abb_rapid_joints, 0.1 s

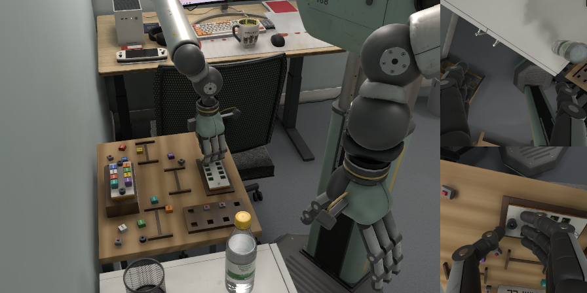R joints 56 56 -98 123 -68 -35 74, 311 -240 858, 0 -1 -100, 22 98 -1, 23, tips 0 -22 145, 23 19 147, 0 19 147, -23 18 147. L joints -51 133 38 114 -61 15 -121, 484 309 1095, 0 0 -100, 0 -100 0, 126, tips 0 76 145, 23 -74 147, 0 -74 147, -23 -74 147. Torso joints 871. Camera 935 525 1629, -53 -60 -60, -76 65 1
T_ROB_R: MoveAbsJ [56.5,55.5,-97.7,122.6,-68.4,-34.8,74.3], vmax, fine, tool0;
T_ROB_R: g_MoveTo 23.4;
T_ROB_R: Set_thumb [0.0,-22.1,144.9];
T_ROB_R: Set_index [23.0,18.8,146.6];
T_ROB_R: Set_middle [0.0,19.0,146.8];
T_ROB_R: Set_ring [-23.0,18.1,146.5];
T_ROB_L: MoveAbsJ [-50.6,133.4,38.4,114.1,-60.8,15.4,-120.5], vmax, fine, tool0;
T_ROB_L: g_MoveTo 126.1;
T_ROB_L: Set_thumb [0.0,75.7,144.9];
T_ROB_L: Set_index [23.0,-74.1,146.5];
T_ROB_L: Set_middle [0.0,-74.1,146.5];
T_ROB_L: Set_ring [-23.0,-74.1,146.5];
Set_torso [871.3];

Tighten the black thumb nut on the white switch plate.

T_ROB_R: MoveAbsJ [58.1,54.6,-100.1,122.7,-67.6,-34.9,46.2], vmax, fine, tool0;
T_ROB_R: g_MoveTo 21.5;
T_ROB_R: Set_thumb [0.0,-20.6,144.6];
T_ROB_R: Set_index [23.0,18.9,146.5];
T_ROB_R: Set_middle [0.0,19.1,146.6];
T_ROB_R: Set_ring [-23.0,18.6,146.5];
T_ROB_L: MoveAbsJ [-50.7,133.3,38.3,114.1,-60.7,15.4,-120.5], vmax, fine, tool0;
